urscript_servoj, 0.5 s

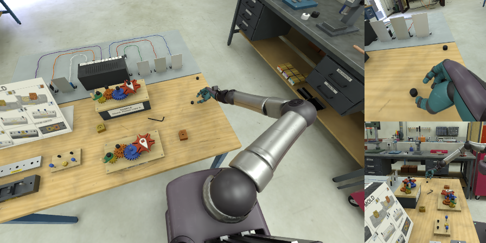R joints 57 89 52 77 13 17 -45, 655 -75 44, 8 70 -71, 99 -11 0, 20, tips 15 23 124, 16 71 125, 7 44 74, -10 40 66, -21 39 59. Torso joints 766. Base. Camera 11 140 838, 53 -9 -85, -17 -99 0
servoj([0.9912, 1.5489, 0.9052, 1.3375, 0.2262, 0.3036, -0.7767])
rq_move(203)
set_thumb([0.015, 0.023, 0.124])
set_index([0.016, 0.071, 0.125])
set_middle([0.007, 0.044, 0.074])
set_ring([-0.010, 0.040, 0.066])
set_little([-0.021, 0.039, 0.059])
set_torso([0.766])
set_base([0.000, 0.000, 0.0000])

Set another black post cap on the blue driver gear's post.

servoj([0.9895, 1.5581, 0.9062, 1.3333, 0.2242, 0.2971, -0.7820])
rq_move(205)
set_thumb([0.015, 0.022, 0.124])
set_index([0.015, 0.070, 0.125])
